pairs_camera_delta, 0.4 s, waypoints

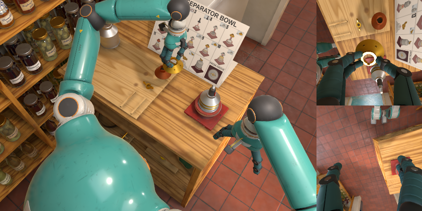R 233 135 785, 0 52 85, -64 -66 40, 126, tips 0 -75 146, 12 74 147, -12 74 147. L 60 -176 1026, -1 53 85, 78 -53 34, 28, tips 0 23 145, 12 -22 147, -12 -21 146. Base. Camera 1814, 0 -52 -85

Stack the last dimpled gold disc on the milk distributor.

R: position x=+0 y=+0 z=+0 | L: position x=+132 y=+59 z=-59 rotation rx=+0.0 ry=-5.9 rz=-10.6 grip=-15 thumb thumb_x=+0 thumb_y=-16 thumb_z=-6 index index_x=+0 index_y=+15 index_z=-5 middle middle_x=+0 middle_y=+12 middle_z=-4 | base forward=+0 left=+0 turn_left=+0.0
